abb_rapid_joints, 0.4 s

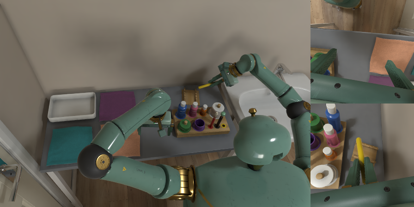R joints 114 16 -75 65 -97 88 -93, 663 19 165, 8 62 -78, 88 33 35, 11. L joints 31 128 13 134 164 -98 70, 360 313 181, 0 0 -100, 0 100 0, 110. Torso joints 140. Base. Camera -127 361 996, 61 -5 -79, -1 -100 6
T_ROB_R: MoveAbsJ [113.9,16.2,-75.0,65.4,-97.3,87.6,-93.1], vmax, fine, tool0;
T_ROB_R: g_MoveTo 11.5;
T_ROB_L: MoveAbsJ [30.9,127.7,12.7,133.8,163.6,-97.5,70.5], vmax, fine, tool0;
T_ROB_L: g_MoveTo 110.0;
Set_torso [139.8];
Set_base [0.0,0.0,0.0];

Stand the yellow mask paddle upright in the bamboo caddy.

T_ROB_R: MoveAbsJ [117.5,23.0,-76.0,73.4,-97.5,90.5,-107.2], vmax, fine, tool0;
T_ROB_R: g_MoveTo 7.7;
